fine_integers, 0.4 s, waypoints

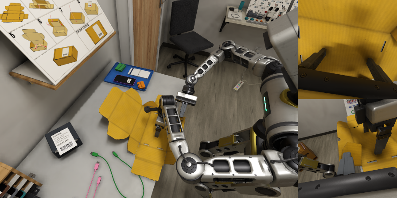R 392 -30 52, -2 88 -47, 100 2 0, 0. L 483 57 15, 6 0 -100, 2 -100 0, 110. Base. Camera 410 526 770, 20 -63 -75, -94 -35 5
39205,-3025,5247,-15395,-15801,-9247,0,48318,5718,1518,-31397,-246,-889,10998,0,0,0

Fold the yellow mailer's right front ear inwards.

40344,-4785,5644,-15279,-16024,-9040,0,47803,5569,362,-31416,-191,-609,11000,23,16,4
